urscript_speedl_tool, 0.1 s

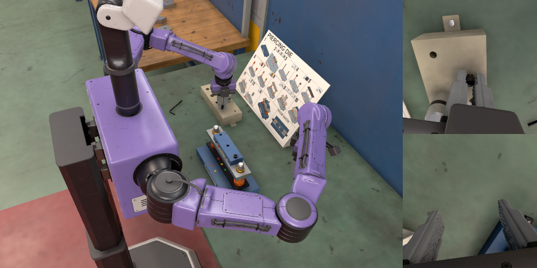R 316 924 767, 0 100 0, -53 0 -85, 72. L 81 1011 1162, 0 100 0, -99 0 -14, 12. Base. Camera 1077, 0 71 70, 100 1 0

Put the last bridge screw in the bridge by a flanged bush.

speedl(in_tool([0.000, 0.000, 0.000, 0.00, 0.00, 0.00]), a=5) # right
rq_move(60) # right
speedl(in_tool([0.028, 0.002, -0.183, 0.01, 0.01, -0.27]), a=5) # left
rq_move(255) # left
set_base([0.000, 0.000, 0.00])
